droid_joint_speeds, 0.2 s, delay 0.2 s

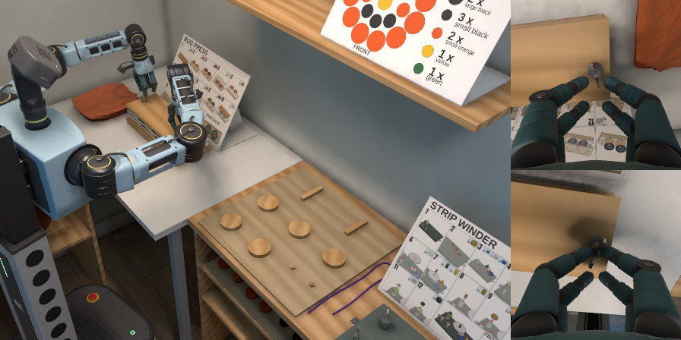R joints 87 16 -77 75 84 -101 151, 527 -49 123, 0 0 -100, -5 -100 0, 11, tips 18 -13 131, 19 15 131, -19 11 130, -19 -11 130. L joints 95 33 -87 61 -91 92 101, 616 245 135, 8 -3 -100, 28 96 0, 17, tips 19 17 131, 19 -16 131, -19 -16 131, -19 16 131. Torso joints 608. Base. Camera -541 -1298 1257, 59 51 -63, 66 -75 1

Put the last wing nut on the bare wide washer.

[-0.05, 0.02, -0.01, 0.03, -0.03, 0.04, 0.01, 0.91, 0.000, -0.007, 0.007, 0.000, 0.011, 0.006, 0.000, 0.000, 0.000, 0.000, 0.000, 0.000, 0.00, 0.00, 0.00, 0.00, 0.00, 0.00, 0.00, 0.85, 0.000, 0.000, 0.000, 0.000, 0.000, 0.000, 0.000, 0.000, 0.000, 0.000, 0.000, 0.000, 0.000, 0.000, 0.000, 0.00]
